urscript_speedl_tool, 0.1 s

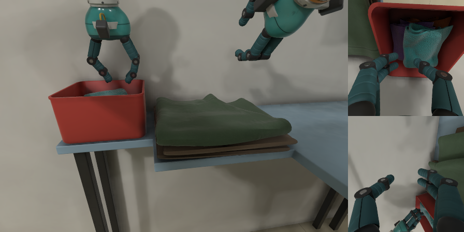R 154 -23 391, -12 34 93, 5 94 -33, 50, tips 0 -34 145, 12 33 147, -12 33 146. L -141 65 416, -2 97 25, -99 1 -14, 32, tips 0 25 146, 12 -24 147, -12 -24 147. Base. Head -8 23. Camera 982, 0 39 92, 100 0 0

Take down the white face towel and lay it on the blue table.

speedl(in_tool([0.000, 0.000, 0.000, 0.00, 0.00, 0.00]), a=5) # right
rq_move(154) # right
set_thumb([0.000, 0.000, 0.000]) # right
set_index([0.000, 0.000, 0.000]) # right
set_middle([0.000, 0.000, 0.000]) # right
speedl(in_tool([0.003, 0.019, -0.060, 0.03, -0.17, 0.00]), a=5) # left
rq_move(190) # left
set_thumb([0.000, 0.000, 0.000]) # left
set_index([0.000, 0.000, 0.000]) # left
set_middle([0.000, 0.000, 0.000]) # left
set_base([0.000, 0.000, 0.00])
set_head([0.00, 0.00])
